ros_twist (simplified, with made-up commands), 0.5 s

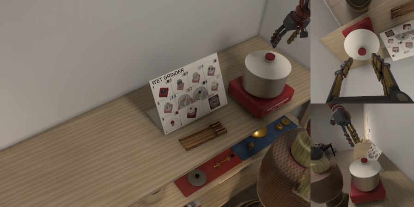R 384 -266 432, 28 -21 -94, 61 80 0, 66. Base. Camera -35 1078 1360, 46 -51 -73, -74 -67 -1

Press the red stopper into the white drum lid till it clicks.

twist: {linear: {x: -0.005, y: 0.002, z: 0.007}, angular: {x: 0.00, y: 0.02, z: 0.00}}
gripper: {position: 0.066}
cmd_vel: {linear: {x: 0.000, y: 0.000}, angular: {z: 0.000}}
